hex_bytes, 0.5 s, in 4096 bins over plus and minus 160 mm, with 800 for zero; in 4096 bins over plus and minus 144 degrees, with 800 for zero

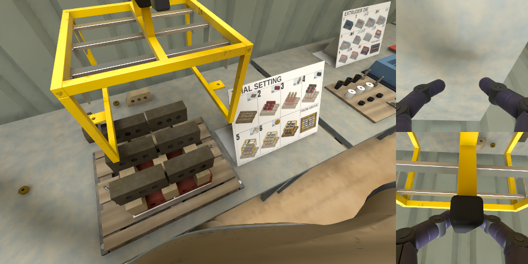R -106 91 378, -31 64 70, -91 0 -41, 15, tips 0 -15 145, 0 16 146. L -749 518 164, -22 91 35, -85 0 -53, 41, tips 0 29 146, 0 -29 147. Base. Camera 610, 0 80 60, 100 0 0

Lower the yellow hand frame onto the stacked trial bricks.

6FC8E09357CD8037D5FFC8008008008008008008068017F8800800800AC08008008008008008006A68F27BD
